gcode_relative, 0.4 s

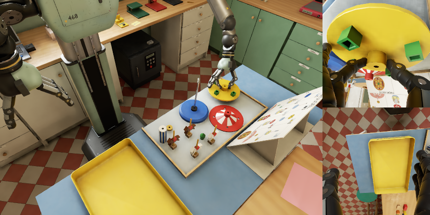R 425 -296 397, 0 0 -100, 0 100 0, 126, tips 0 -75 145, 23 74 147, 0 74 147, -23 74 147. L 497 495 65, 40 -37 -84, 62 78 -5, 28, tips 0 25 145, 23 -79 144, 0 -21 146, -23 -87 141. Base. Camera 913 -256 811, -52 40 -76, 62 78 -2

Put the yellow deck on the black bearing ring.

T2 G91 G1 X-4.9 Y-22.7 Z62.5 A0.4 B0.1 C0.5 S13.4
